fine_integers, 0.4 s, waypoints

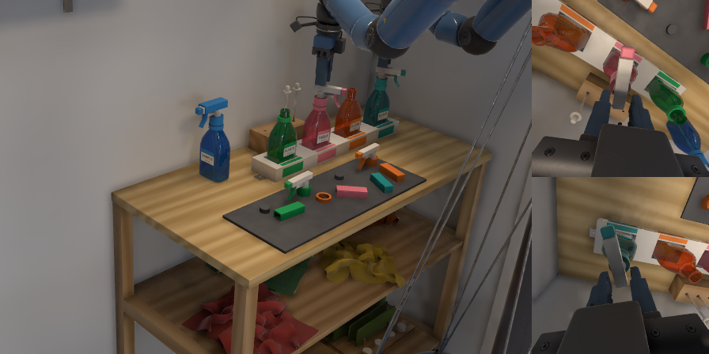R 583 -334 230, 0 0 -100, -38 93 0, 28. L 587 -56 231, 0 0 -100, -37 93 0, 27. Base. Camera -515 1377 828, 59 -67 -45, -72 -69 7
58335,-33396,23008,-6042,30814,4,2761,58737,-5567,23063,-5950,30825,43,2746,0,0,0

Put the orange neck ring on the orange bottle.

54148,-26239,23459,-13789,28272,-52,5561,55652,2333,23933,-11543,29185,52,2746,8,-6,1
